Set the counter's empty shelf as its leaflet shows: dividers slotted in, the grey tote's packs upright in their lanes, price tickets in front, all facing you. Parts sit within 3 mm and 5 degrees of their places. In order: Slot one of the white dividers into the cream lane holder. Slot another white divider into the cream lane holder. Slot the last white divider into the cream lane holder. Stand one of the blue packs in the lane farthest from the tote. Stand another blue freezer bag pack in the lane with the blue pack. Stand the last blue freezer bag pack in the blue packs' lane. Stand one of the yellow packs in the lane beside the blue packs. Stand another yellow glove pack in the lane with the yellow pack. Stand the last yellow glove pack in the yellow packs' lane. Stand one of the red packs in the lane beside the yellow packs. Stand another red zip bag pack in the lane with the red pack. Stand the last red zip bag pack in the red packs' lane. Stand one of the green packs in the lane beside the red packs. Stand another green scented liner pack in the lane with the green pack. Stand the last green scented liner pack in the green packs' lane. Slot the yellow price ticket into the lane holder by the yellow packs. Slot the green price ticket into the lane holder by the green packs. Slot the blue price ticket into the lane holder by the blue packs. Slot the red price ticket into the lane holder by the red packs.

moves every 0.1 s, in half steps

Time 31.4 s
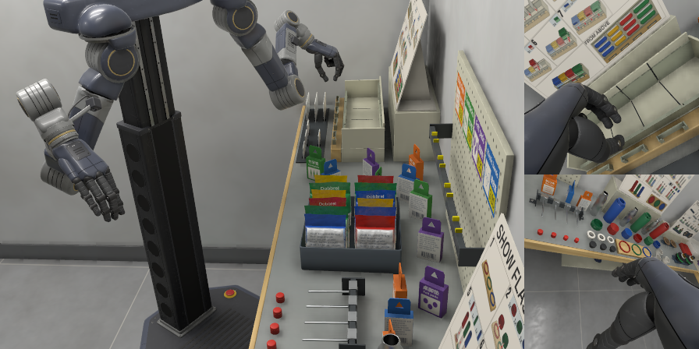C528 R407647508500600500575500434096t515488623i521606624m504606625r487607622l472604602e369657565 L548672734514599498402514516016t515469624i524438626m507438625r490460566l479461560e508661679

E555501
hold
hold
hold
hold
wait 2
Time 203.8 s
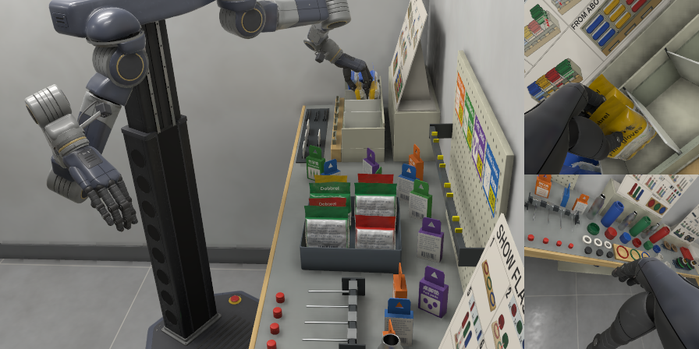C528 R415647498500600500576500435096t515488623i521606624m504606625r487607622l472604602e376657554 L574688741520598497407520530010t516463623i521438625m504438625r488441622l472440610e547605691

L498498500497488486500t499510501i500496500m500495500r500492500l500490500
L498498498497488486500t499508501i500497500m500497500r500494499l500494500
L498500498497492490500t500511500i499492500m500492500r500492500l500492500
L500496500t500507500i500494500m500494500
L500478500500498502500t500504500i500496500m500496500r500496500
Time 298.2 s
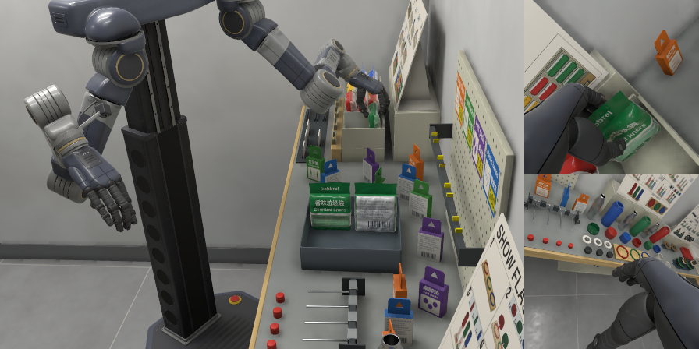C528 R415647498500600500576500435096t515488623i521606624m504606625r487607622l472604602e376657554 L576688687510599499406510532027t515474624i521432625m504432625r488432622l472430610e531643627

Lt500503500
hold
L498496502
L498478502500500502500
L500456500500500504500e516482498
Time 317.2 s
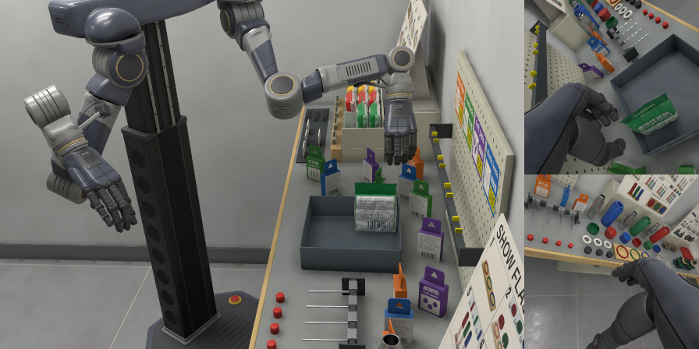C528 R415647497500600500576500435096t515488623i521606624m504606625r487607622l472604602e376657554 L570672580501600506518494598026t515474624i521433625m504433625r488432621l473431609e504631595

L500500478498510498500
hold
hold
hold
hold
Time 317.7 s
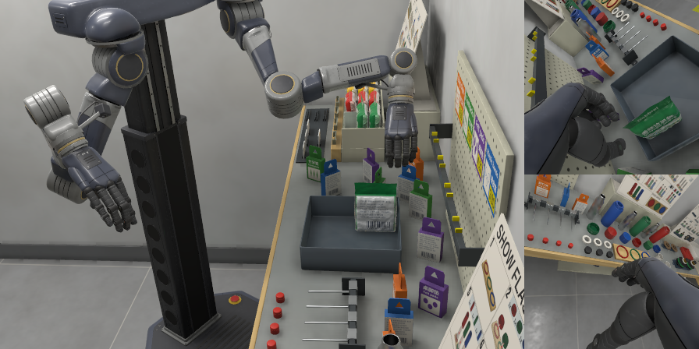C528 R414647498500600500576500435096t515488623i521606624m504606625r487607622l472604602e376657554 L570672578501600505521495598026t515474624i521433625m504433625r488432621l473431609e505630595

L482510498498502500500
L461522494494506503500
L451530491494506503500
L451538491494506501500
L465550495496504500500
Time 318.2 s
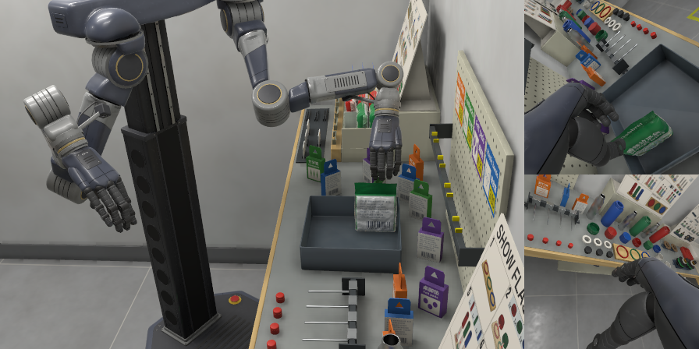C528 R414647498500600500576500435096t515488623i521606624m504606625r487607622l472604602e376657554 L559681575501600501526499597026t515474624i521433625m504433625r488432621l473431609e496636595

L482558500e483518510
L494556501498500502500e493514509
L498550502e499516510
L500544504e501514510
L500538502
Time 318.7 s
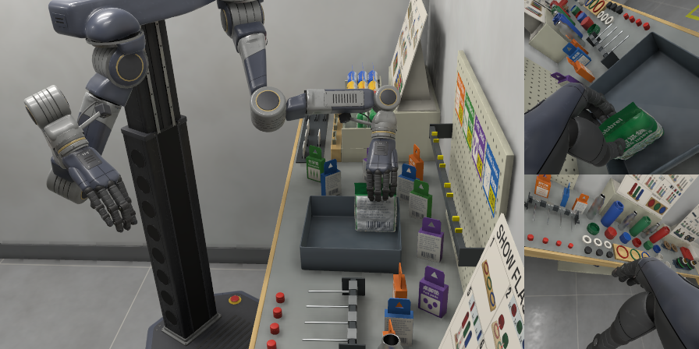C528 R415647498500600500576500435096t515488623i521606624m504606625r487607622l472604602e376657554 L558695575499600500526500597026t515474624i521433625m504433625r488432621l473431609e494640598

L498534502
L498530504r500503500l500502500
L500518504t500495499i500502500m500501500r500505500l500505500
L500506502t501490498i500505499m500502499
Lt501488498i500506499
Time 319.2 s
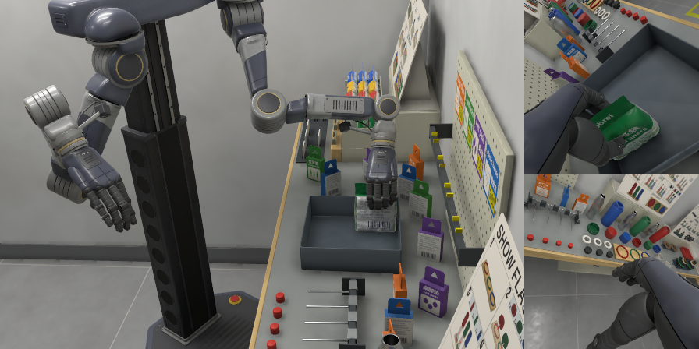C528 R414647498500600500576500435096t515488623i521606624m504606625r487607622l472604602e376657554 L558701575499600500526500597024t515472624i521433625m504433625r488436621l473434609e494643600

Lm500502500r500502500
Lt500492498i500505499m500502500r500502500l500501500
L500496504t500493498i500505499m500502500r500503500l500502500
L500480504i500506499m500503500r500503500
L500460502r500503500l500502500
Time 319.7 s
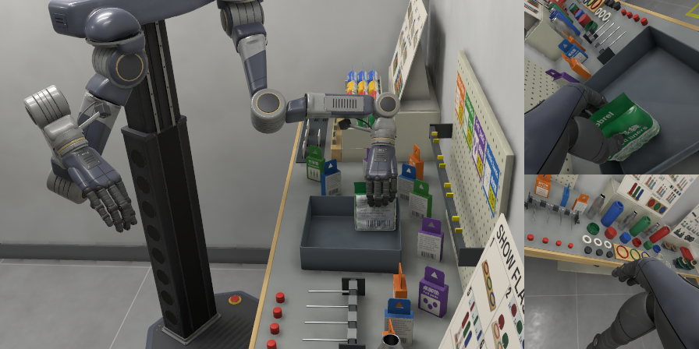C528 R415647498500600500576500435096t515488623i521606624m504606625r487607622l472604602e376657554 L558698575499600500526500597016t516467623i521436625m504436625r487437622l473437609e494642600

L500442500t500493499r500503500e500480484
L498432502t500492498i500505499m500502499r500503499l500502500e502474480
L498420502i500505499m500502499r500503499e504470480
L500408502502500500500i499506498m500503499r500504499l500502500e506468481
L500402502506500499500t500492498e510464479
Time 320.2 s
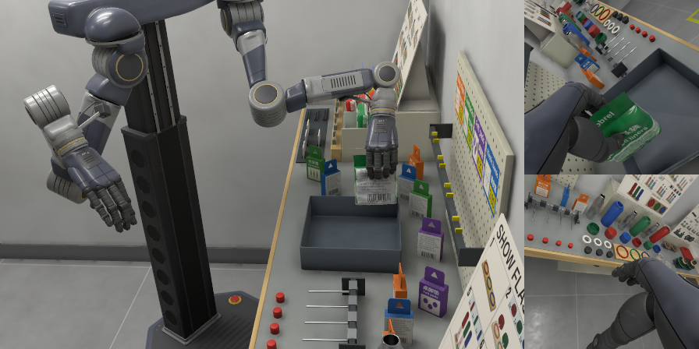C528 R414647498500600500576500435096t515488623i521606624m504606625r487607622l472604602e376657554 L558676574500600501526499597013t516466623i521438625m504438624r487440622l472440609e494635595

L500404502506500499500e510462479
L500422502504500500500i500505499e510466483
L500444504504500500500
L500470504t501491497
Lm500502500
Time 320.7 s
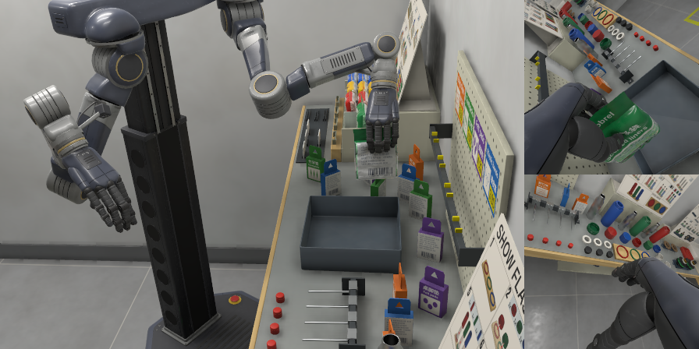C528 R414647498500600500576500435096t515488623i521606624m504606625r487607622l472604602e376657554 L558661575501600505526495597013t516466623i521438625m504439624r487441622l473440609e496628591

Ll500501500
L498498502
Lt500492498
Lr501502500
hold
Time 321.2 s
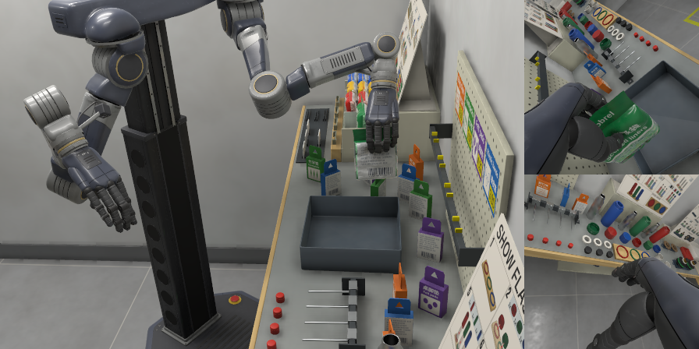C528 R414647498500600500576500435096t515488623i521606624m504606625r487607622l472604602e376657554 L558661574501600505526495597012t516465623i521438625m504439625r487441622l472441609e496628591

Li500506498m500502499
L499498512500498500500t500491497r500503499
L499496534498488500500
L497492558498478500500
L495488579496472500500i500505499e496508504
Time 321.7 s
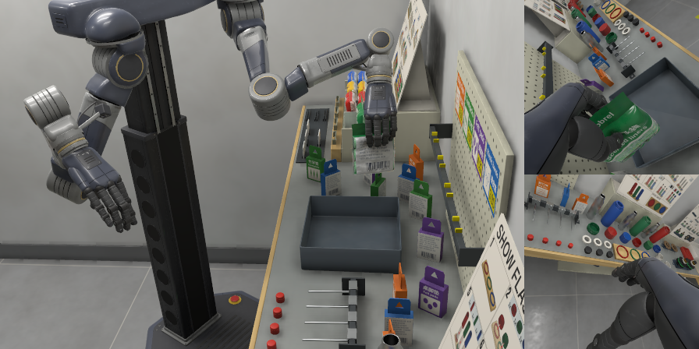C528 R415647497500600500576500435096t515488623i521606624m504606625r487607622l472604602e376657554 L557660583500600503514497599011t515465623i521439625m504439624r487442622l472441609e496629591

L497488591496466498500e500494498
L497488595496464498500e505474487
L495488595496464500500e515462485
L495488595498466500500e527460489
L495488595498466500500m500502500e535460493
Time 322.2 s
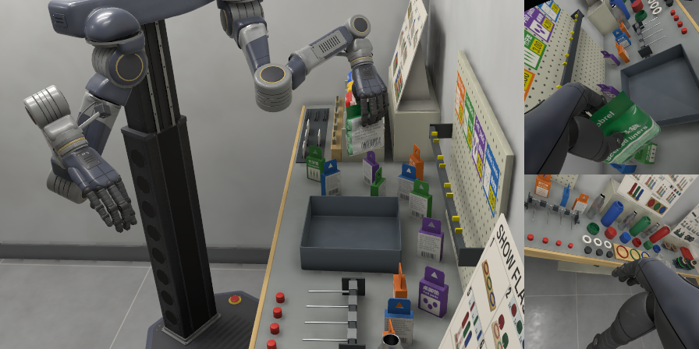C528 R414647498500600500576500435096t515488623i521606624m504606625r487607622l472604602e376657554 L556657609501600499480501598011t515465623i521438625m504440624r487442622l472441609e498623589

L497488595496464500500e546460498
L497488595496464498500e555460505
L495488595498464498500i499506499l500501500e559462512
L495488595498466498500e568460520
L495488595498466498500e575458529
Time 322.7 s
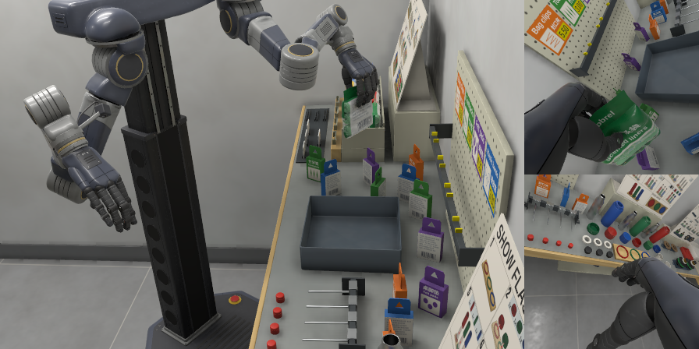C528 R414647498500600500576500435096t515488623i521606624m504606625r487607622l472604602e376657554 L555653634504600496448506585010t515465623i520439626m504440625r487442622l472442609e515612592

L495488595498464498500t501491498i500507498m500502499e578448535
L495488593498464498500r500503500e581430549
L495488593498464496500e580422559
L495488595500466496500t501490497m501502499l500501500e575416575
L493490593500466498500e564416586
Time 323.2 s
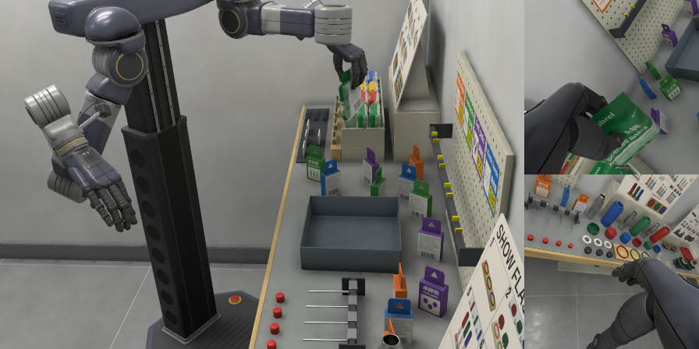C528 R415647498500600500576500435096t515488623i521606624m504606625r487607622l472604602e376657555 L554650660509600495422510562009t516465624i521439626m504441624r487443623l472443609e538593608

L493490591498464498500i500507498m500502500e553420591
L497498591500466496500e543430594
L503516590500470498500e539464591
L506538582500474500500m500502499e534508579
L508552568502478498500r500503499l500501500e526532564
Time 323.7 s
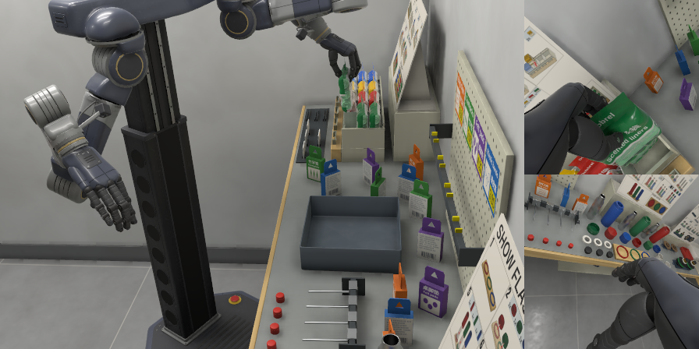C528 R414647498500600500576500435096t515488623i521606624m504606625r487607622l472604602e376657554 L554654682511599497409512539009t516464624i521440625m504441625r487443623l472443609e551580634

L509556549502484498500e519538548
L507554527e513536527
L505542510500496498500
L500518502
L498502500
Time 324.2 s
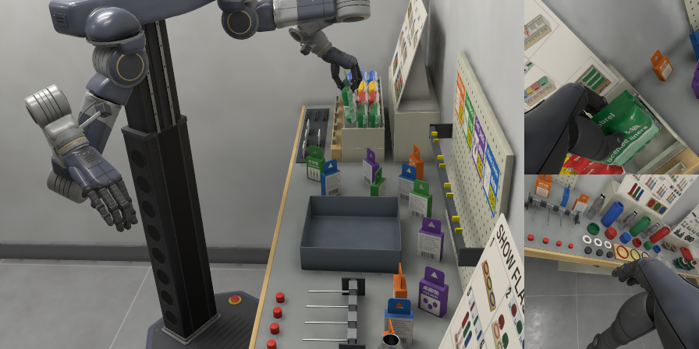C528 R415647498500600500576500435096t515488623i521606624m504606625r487607622l472604602e376657554 L557667689513599497406513531009t516464624i521440625m504442624r487444622l472444609e554588642

hold
hold
L498498502
hold
hold
hold
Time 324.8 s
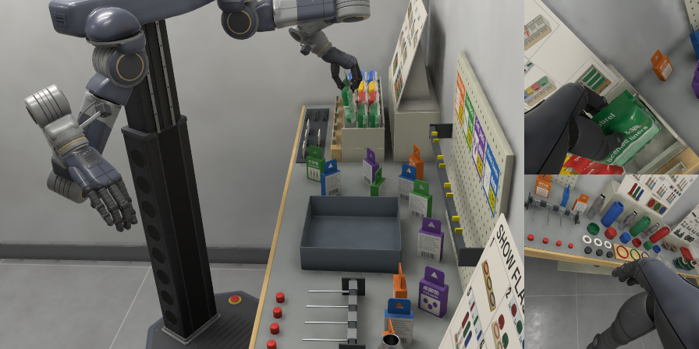C528 R415647498500600500576500435096t515488623i521606624m504606625r487607622l472604602e376657554 L557667689513599498406513531008t516464624i521440625m504442624r487444622l472444609e554588641

hold
L500520500500502500500
L502542500
L502554502502502498500e503532516
L500556502502502498500e505530516
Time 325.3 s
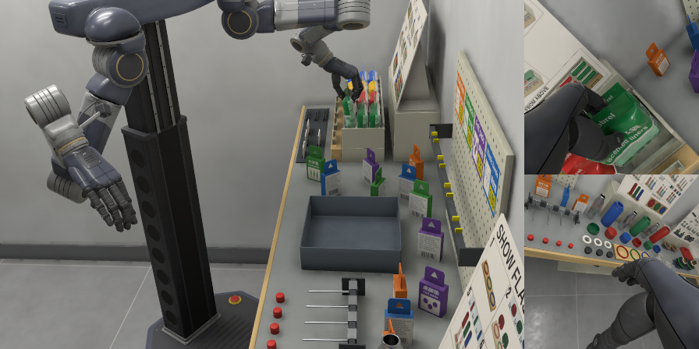C528 R415647498500600500576500435096t515488623i521606624m504606625r487607622l472604602e376657554 L557676689514599498407514533008t516464624i521440625m504442624r487444622l472444609e555594643

L498552500e501534510
L496548500e501532508
L496538502e501524508
L496530502r501501499
L496516500497496494500t500494498i500504499m501500500r501499499l500497500
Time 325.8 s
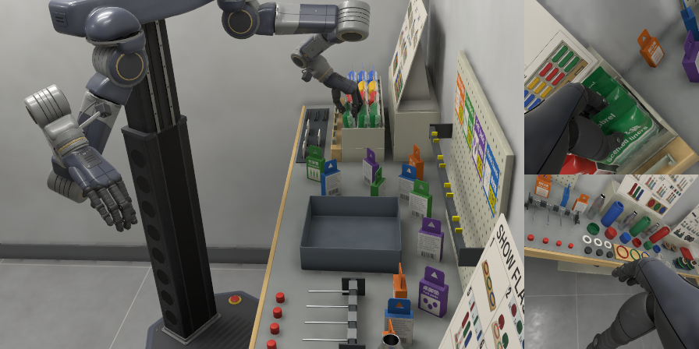C528 R415647498500600500576500435096t515488623i521606624m504606625r487607622l472604602e376657555 L557688689514599498407514533008t516464624i521440625m504442624r487444622l472444609e555602646

L496504502497492490500t500501500i500499500m500497501r501494500l500493500e499518508
L494498503497488486500t499509501i500493500m500491501r500492499l500488500
L494498501497488486500t500505501i500497500m500495501r500493499l500493500
L496500500497492490500t500511500i499491499m500490500r500490499l500491500e499512506
L498498502498496496500t500507500m500494500r500492500l500493500e497514494
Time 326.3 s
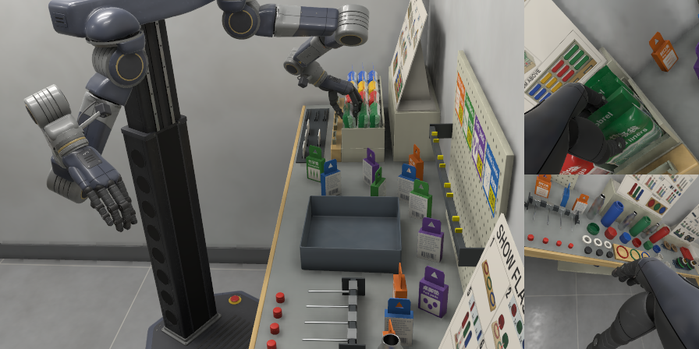C528 R415647498500600500576500435096t515488623i521606624m504606625r487607622l472604602e376657554 L557688689525597497406525524027t515474625i521432625m504432626r488432621l472431609e555605649

L500480500500498502500i500495500e496502476
L500460500501498506500e497486466
L500448500501500510500e499466468
L500446500501500514500e499454466
L504446500502500520500e494452456
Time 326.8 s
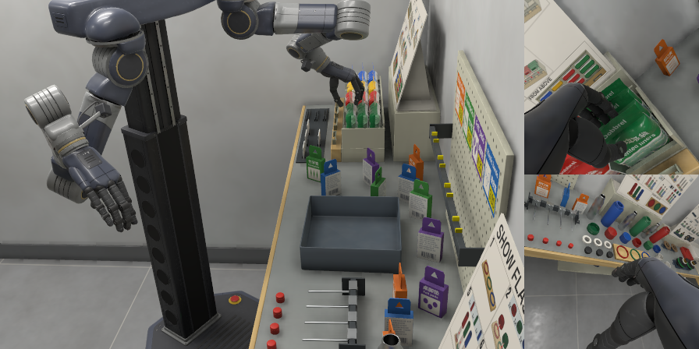C528 R415647498500600500576500435096t515488623i521606624m504606625r487607622l472604602e376657554 L557676689515599498404516523034t515478625i521429626m504429626r487429621l472427609e554600641

Re498500500 L508450501502500524500e489454449
L508460501504500522500e488462455
L506470501504500518500
L502484502
L500494502500500502500
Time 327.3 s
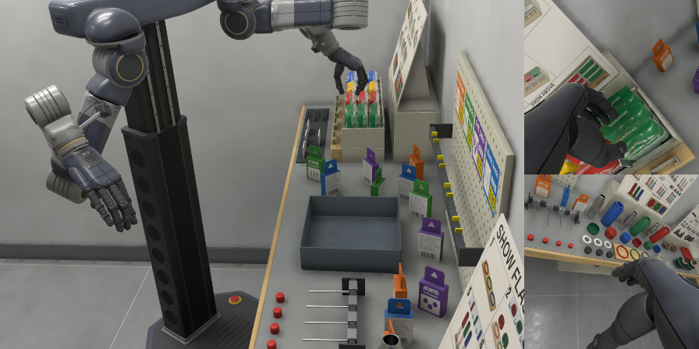C528 R415647498500600500576500435096t515488623i521606624m504606625r487607622l472604602e376657554 L558668689500600500403500523034t515478625i521429626m504429626r487429621l472427609e551591632

hold
hold
hold
L498510502497500492500t500498500i500501500m500501500r500502500l500501500
L498520502496500482500t501493499i500503499m500502499r500504500l500503500
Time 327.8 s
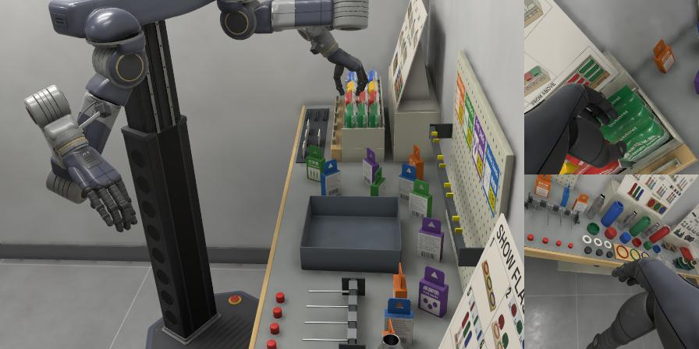C528 R415647498500600500576500435096t515488623i521606624m504606625r487607622l472604602e376657554 L558669689504600499403504523032t515477625i521429626m504429625r487430621l472427609e552592633

L498528504494500478500t500496500i500504500m500504500r500502500
L497534506494498480500t500496500i500502500m500501500r500502500
L498542504497498486500t499500500i500502500m500502500l500501500e507528531
L498548502499500494500t500497500e504526520
L498548500t500501500e501526512
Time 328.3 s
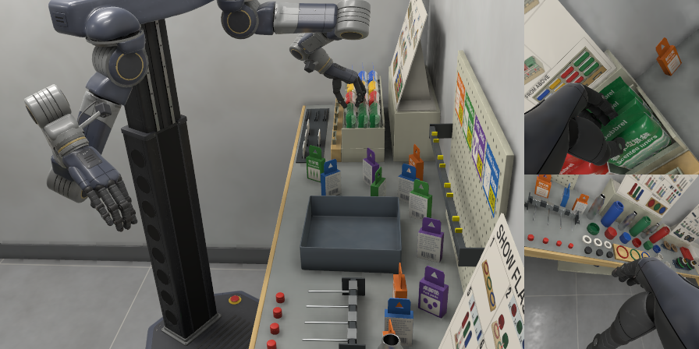C528 R415647498500600500576500435096t515488623i521606624m504606625r487607622l472604602e376657555 L559679690517599496404517522025t515472624i521433625m504432625r487432621l472430609e554600642

L498544500
L498538500
L498532502
L498520502
hold
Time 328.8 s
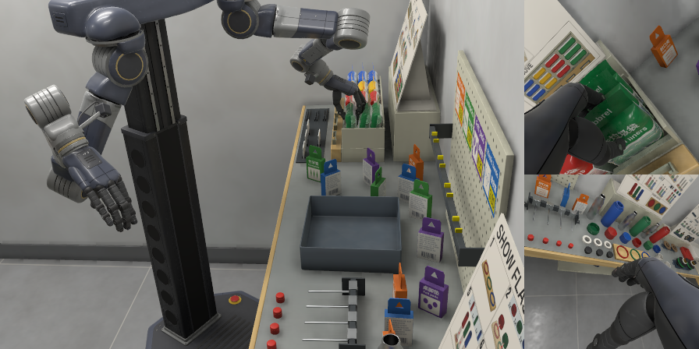C528 R415647498500600500576500435096t515488623i521606624m504606625r487607622l472604602e376657555 L558689690517599497404517522025t515474624i521433625m504433625r488432621l472430609e554606644

hold
Lt500496500i500503500m500503500r500503500l500504500
Lt500495500i500509500m500504500r500509500l500505500
Lt500495500i500504500m500504500r500504500l500506500
Lt500495500i500505500m500504500r500504500l500506500
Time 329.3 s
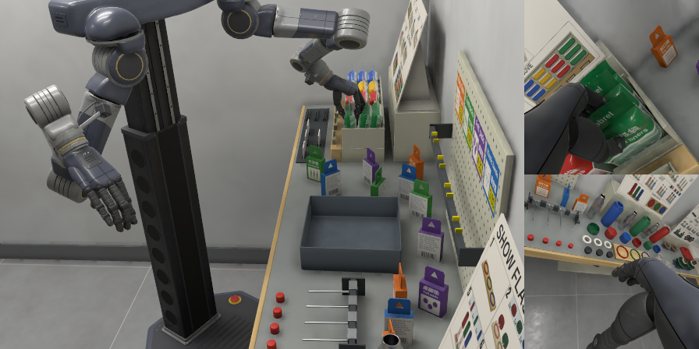C528 R415647498500600500576500435096t515488623i521606624m504606625r487607622l472604602e376657555 L559689690517599497404517522019t515472625i521438626m504437625r487438621l472435609e554606644

Lt500494500i500505500m500504501r500503500
Lt500493500m500504501
Lt500492498i500504499m500501500r500506500l500505500
Lt501486496i499507497m500504498r500507500l500506500
L500498500t501485496i499508498r500507500l500506500
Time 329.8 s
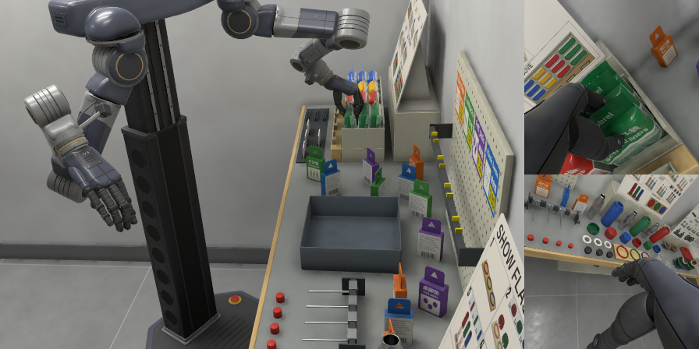C528 R415647498500600500576500435096t515488623i521606624m504606625r487607622l472604602e376657555 L559689690517599497404517522011t515467625i521441625m504442625r487444622l472443610e554606643

L500484500t501488497e502486498
L498468502t501487496i500508498m500503499e504474498
L496458502t500489497i500507498
L496450502t500492498i500506498m500501500
L496440500t500494498i500504498e499466488
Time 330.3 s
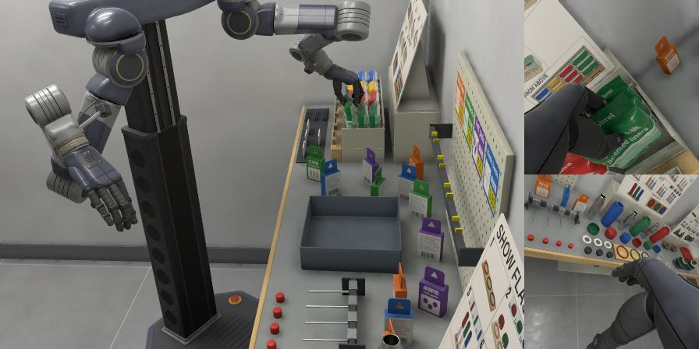C528 R415647498500600500576500435096t515488623i521606624m504606625r487607622l472604602e376657554 L558679690517599497404517522008t516465625i521442626m504443625r487446623l472446609e554601642

L496436500t500495499i500504499e499460490
L496444502e497464492
L496458502t500495499i499504499
L498478500
L498494500l500501500
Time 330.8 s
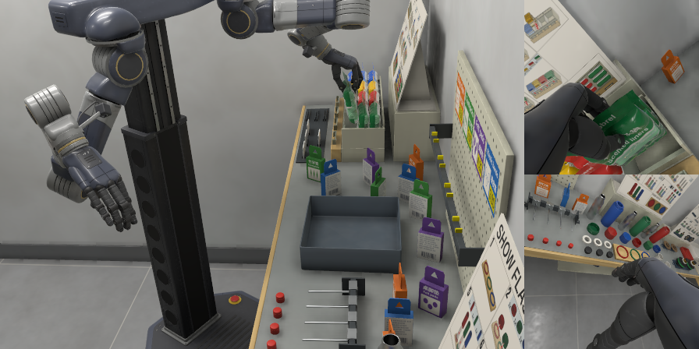C528 R415647498500600500576500435096t515488623i521606624m504606625r487607622l472604602e376657555 L558668690517599497404517522011t516468625i521441626m504443625r487446623l472446609e554593639

L498498502t500495499i500503499
hold
hold
hold
hold
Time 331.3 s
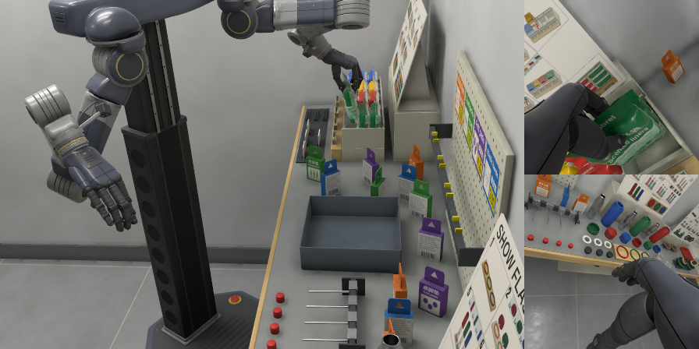C528 R415647498500600500576500435096t515488623i521606624m504606625r487607622l472604602e376657555 L558667690517599497404517522011t516468626i521441626m504443625r487446622l472447609e554593640

hold
hold
hold
Lm500500501
L498508500500502500500
L498528498502508504500
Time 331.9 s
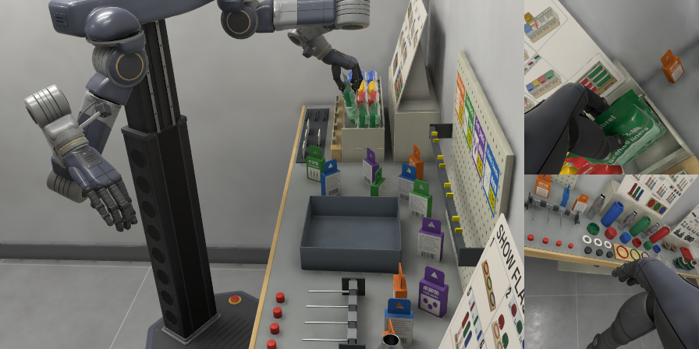C528 R415647498500600500576500435096t515488623i521606624m504606625r487607622l472604602e376657555 L558668690516599497404517523012t516468626i521440626m504443626r487446622l472447609e554594640

L498544496505514506500r501503499
L498552496505514506500i500504499e498536502
L496554498503510506500e500528504
L496550500r500502499e499528510
L496542502e499526510
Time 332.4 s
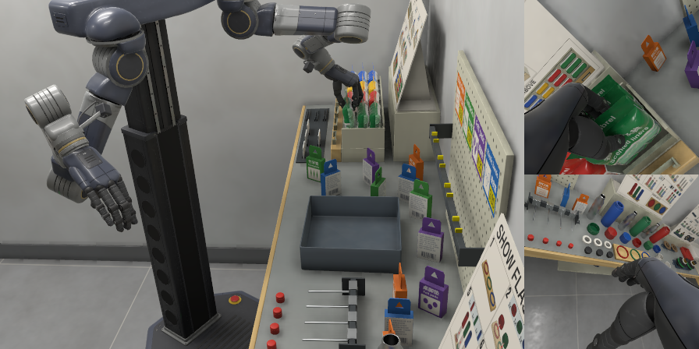C528 R415647498500600500576500435096t515488623i521606624m504606625r487607622l472604602e376657554 L557681689511599498406511532012t516468626i521440626m504443626r488447622l472447609e554603641

L496534502e499522506
L496524500500498498500r500501499e499516506
L496510502499494492500t499497498i500500499m500497499r500496500l500495500e501506512
L494502503497490488500t499501499i500497499m500494499r500492499l500491500
L494498503497488486500t499505499i500492499m500490500r501487500l500487500
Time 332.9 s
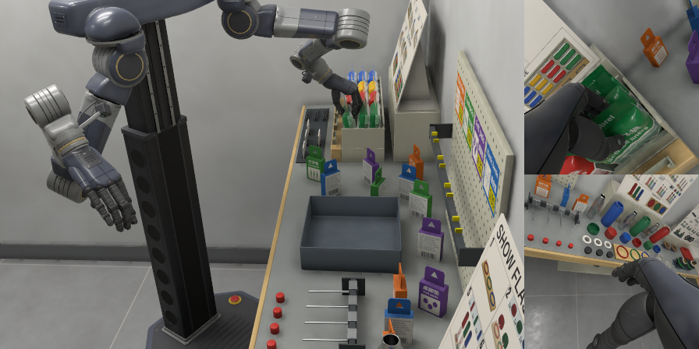C528 R415647498500600500576500435096t515488623i521606624m504606625r487607622l472604602e376657554 L557688689516599497405516528015t515469625i521439626m504440625r487443622l472443609e554606644

L494500503497490488500t500503499i500496499m500494500r501490499l500491500
L496500500497494492500t500508499i499491499m500492500r500489500l499489500
L498490500t500506500i500495500l501492500
L498472500500498502500t500504500l501494500
L500458500501498506500r500499500e502464480
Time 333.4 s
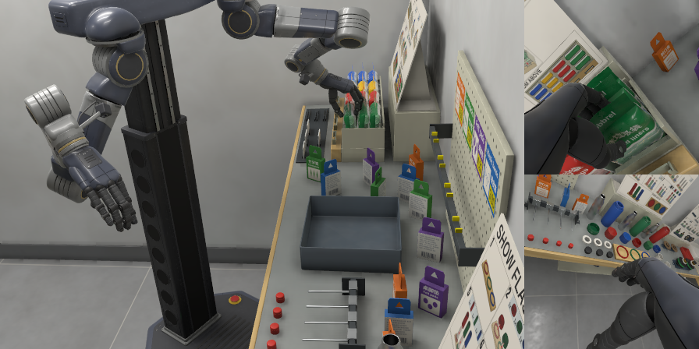C528 R415647498500600500576500435096t515488623i521606624m504606625r487607622l472604602e376657555 L557685689522598497405522522033t515477624i521429625m504430625r487429622l472427610e554605645

L500452500501500510500e500460476
L502448500501500514500e497454466
L506446499502500520500e492452457
Re500502498 L508450501502500522500e488456453
L506460501504500520500e488464459
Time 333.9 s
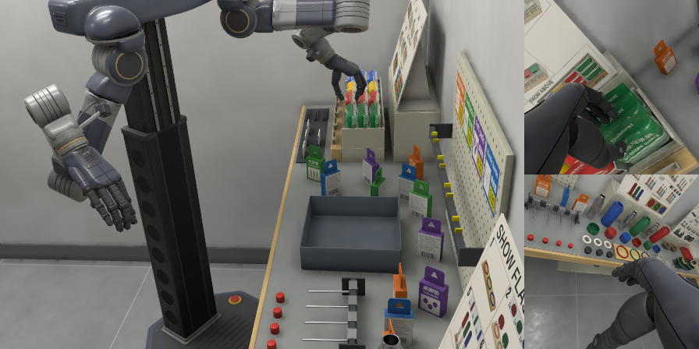C528 R415647498500600500576500435096t515488623i521606624m504606625r487607622l472604602e376657555 L558671689507600499403507523033t515477624i521429625m504429625r487428622l473427609e553593635

L504474500503500514500
L502488502501500506500
hold
hold
hold
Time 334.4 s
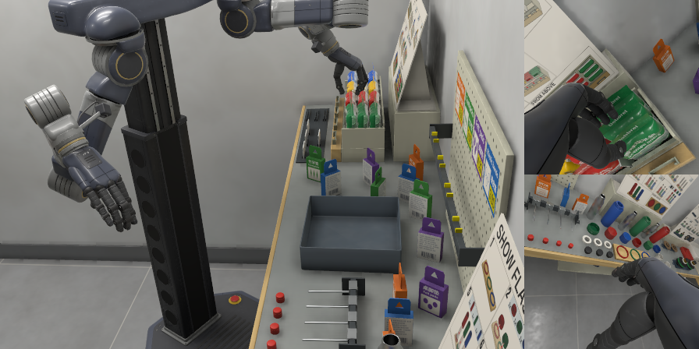C528 R415647498500600500576500435096t515488623i521606624m504606625r487607622l472604602e376657555 L558668689500600500403500522033t515477624i521429625m504429625r487428622l473427609e551590632

hold
L498508500497500492500t500498500i500502500m500502500r500502500l500502500
L498520500496500482500t500496500i500501500m500501500r500504500l500504500
L498528502496500478500t500497500i500502500m500502500r500503500l500502500
L498534504494500478500m500501500r500502500l500502500
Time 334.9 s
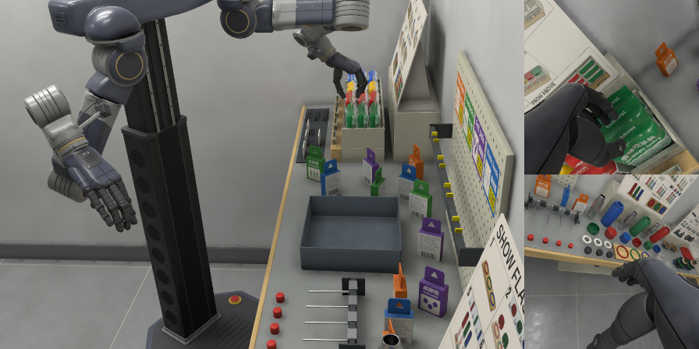C528 R415647498500600500576500435096t515488623i521606624m504606625r487607622l472604602e376657555 L558671689509600498403509522029t515475624i521430625m504431625r487431622l473429610e553594637

L498542502497500486500t501494499i500503500m500502500e507530533
L498548502499500494500t500499500i499500500m500499500e504526524
L498546500t500496499i500502500m500501500
L498542500t500501500i500501500r500505500l500504500
L498538502t500497500i500503500m500502500
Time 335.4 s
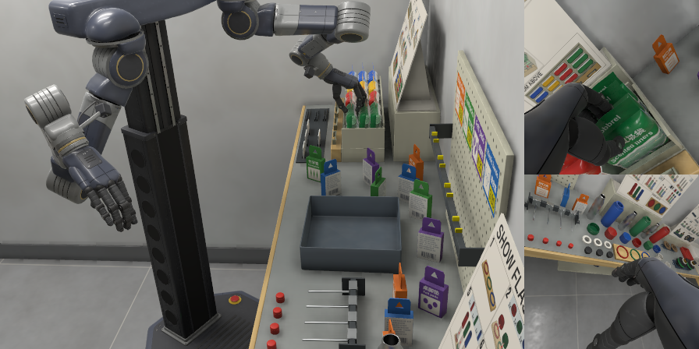C528 R415647498500600500576500435096t515488623i521606624m504606625r487607622l472604602e376657554 L559684689517598496404518522023t515470623i521433625m504432625r487433622l473431610e554602643

L498534502t500493499i500504499m500502500l500504500
L498520502t500501500i500501500m500500501r500502500
Lt500497499i500503499m500501500r500502500l500503500
Li500502500
L500500500i500503500r500502500
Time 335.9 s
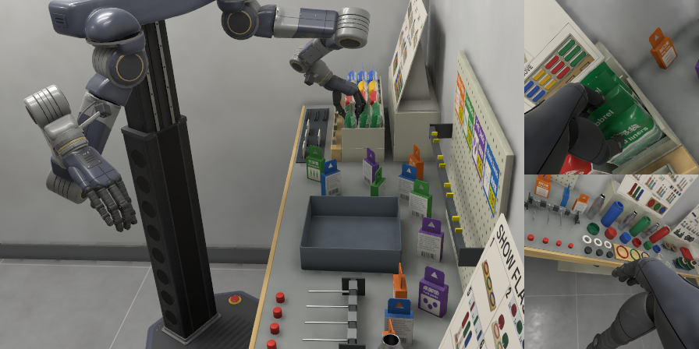C528 R415647498500600500576500435096t515488623i521606624m504606625r487607622l472604602e376657554 L559689689518598496404518522019t515469623i521435625m504435625r487437622l473437610e554606644

Lt500492498i500504499m500501499
L498498500i500505499m500501500
L498484502t500492499m500501500e502484502
L500470502t501494499i500504499m500501500e502476498
L498458502t501493499i500505499r500502500l500501500e501472494
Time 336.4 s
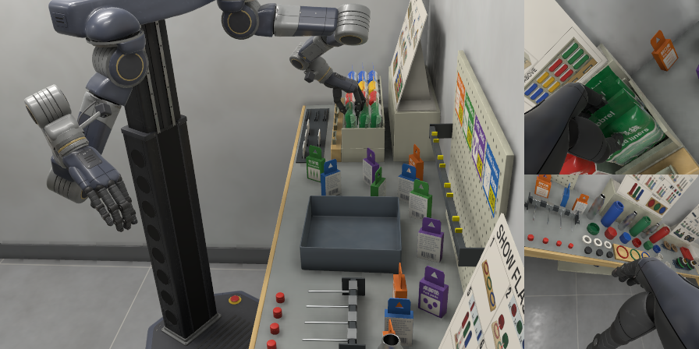C528 R415647498500600500576500435096t515488623i521606624m504606625r487607622l472604602e376657554 L559686689517598496404518522014t515466623i521436625m504436624r487438622l473437610e554603643

L496450500i500506499m500502500r500503500l500502500e501468488
L496440500t500493498e499466488
L496434500t500493498m500503500r500504499l500502500e499464486
L496444502t500492498i499506499e497466490
L496458502
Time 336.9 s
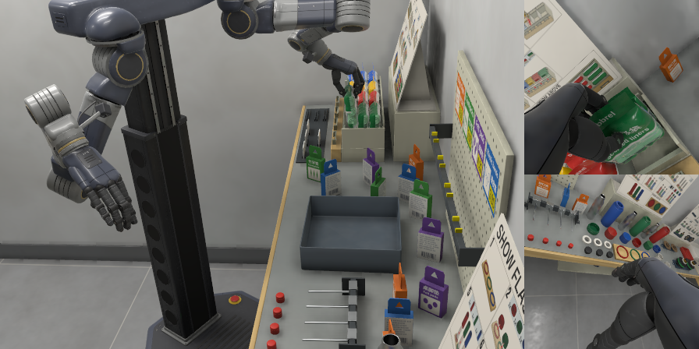C528 R415647498500600500576500435096t515488623i521606624m504606625r487607622l472604602e376657554 L558670689518598496404518522012t516465623i521438625m504438625r487440622l473440610e554594640

L498478500i499506498m500502499l500501500
L498492500t500491497i500506498m500502499r500503500l500502500
Li500506498
Lm500502500
hold
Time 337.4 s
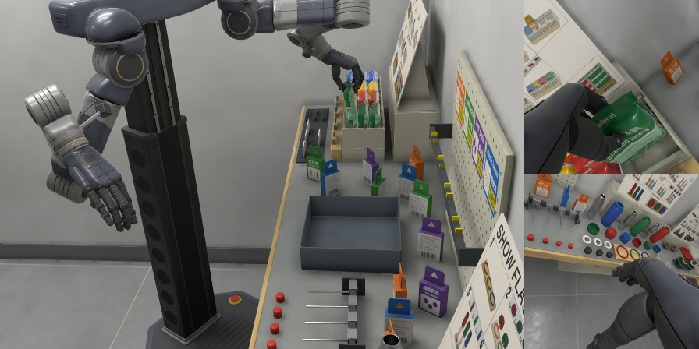C528 R415647498500600500576500435096t515488623i521606624m504606625r487607622l472604602e376657554 L558667689517598496404518522010t516465623i521439625m504439624r487442623l472442610e554592640

hold
hold
hold
hold
hold
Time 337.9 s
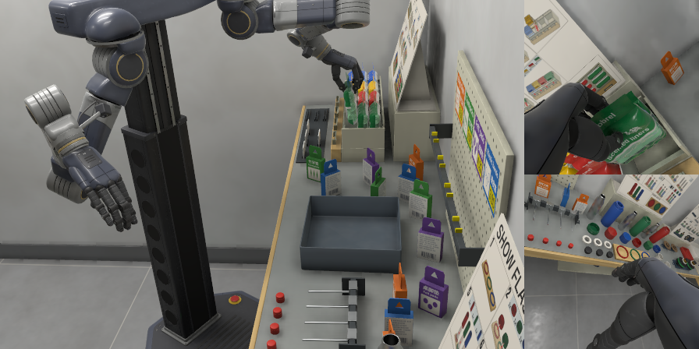C528 R415647498500600500576500435096t515488623i521606624m504606625r487607622l472604602e376657554 L558668689517598496404518522010t516464623i521439625m504440625r487442623l473442610e554592640

L496520502500504498500
L492542505502508498500
L492552505502508498500e504540520
L494554505502508498500e502536522
L494552505502504500500e500534516
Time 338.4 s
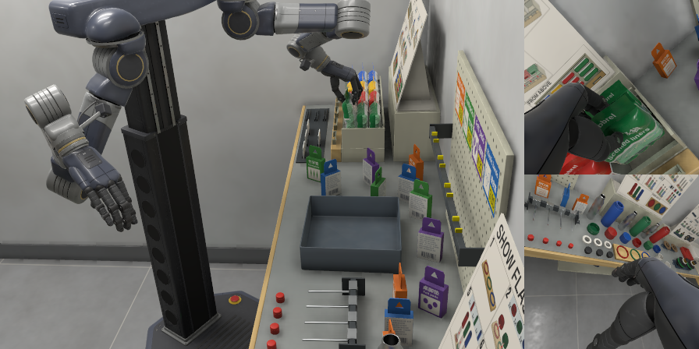C528 R415647498500600500576500435096t515488623i521606624m504606625r487607622l472604602e376657554 L557679690519598496406519528010t516464623i521439625m504440625r487442623l473442610e554601644

L496546502502500502500e498526504
L498538500503500506500e496520500
L496528500503500506500
L496514500
L498502500
